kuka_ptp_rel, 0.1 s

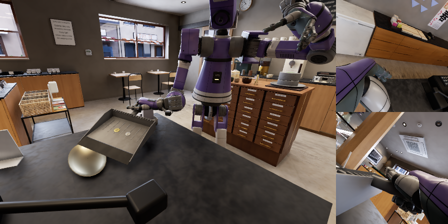R joints 12 12 -2 101 -68 -95 76, 358 -450 99, -1 -68 -73, 5 -73 68, 0, tips 65 96 79, 21 41 77, 5 40 71, -12 44 68. L joints 88 51 -46 124 -116 89 -49, 473 109 457, 38 -76 -53, -73 -60 34, 96, tips 15 12 123, 21 -106 124, 4 -106 125, -13 -107 122. Torso joints 529. Camera 1052 -191 388, -93 -11 -35, -13 99 1

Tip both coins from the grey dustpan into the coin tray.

R: PTP_REL {A1 -0.27, A2 -0.17, A3 1.05, A4 0.56, A5 -0.17, A6 -1.29, A7 -0.71}
